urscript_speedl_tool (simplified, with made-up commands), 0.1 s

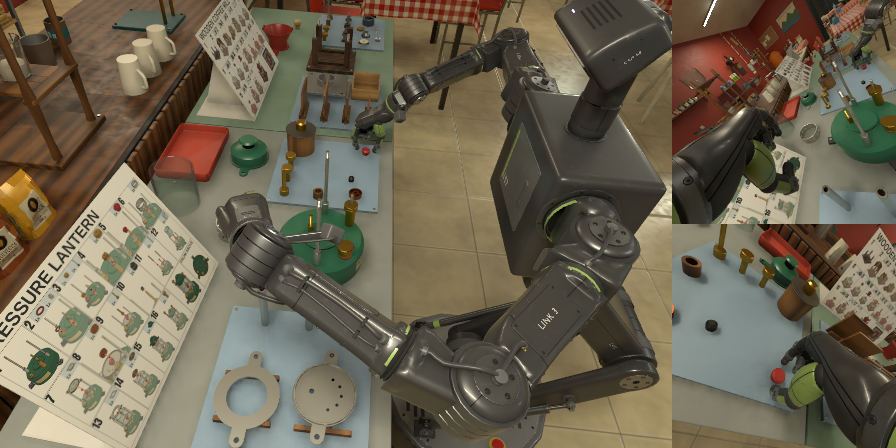R 129 782 1105, 0 100 -1, -97 0 23, 22, tips 15 21 124, 15 73 126, 6 43 75, -10 40 66, -22 39 59. L -106 562 527, -11 93 35, 29 37 -88, 28, tips 16 -17 107, 16 -76 108, 6 -44 74, -10 -40 66, -21 -39 59. Base. Camera 808, 4 71 71, 100 -5 0

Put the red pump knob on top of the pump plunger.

right: speedl(in_tool([-0.002, -0.001, 0.019, 0.00, 0.00, 0.00]), a=5)
right: rq_move(196)
right: set_thumb([0.000, 0.000, 0.000])
right: set_index([0.000, 0.000, 0.000])
right: set_middle([0.000, 0.000, 0.000])
right: set_ring([0.000, 0.000, 0.000])
right: set_little([0.000, 0.000, 0.000])
left: speedl(in_tool([0.000, 0.000, 0.000, 0.00, 0.00, 0.00]), a=5)
left: rq_move(181)
left: set_thumb([0.000, 0.000, 0.000])
left: set_index([0.000, 0.000, 0.000])
left: set_middle([0.000, 0.000, 0.000])
left: set_ring([0.000, 0.000, 0.000])
left: set_little([0.000, 0.000, 0.000])
set_base([0.000, 0.000, 0.00])
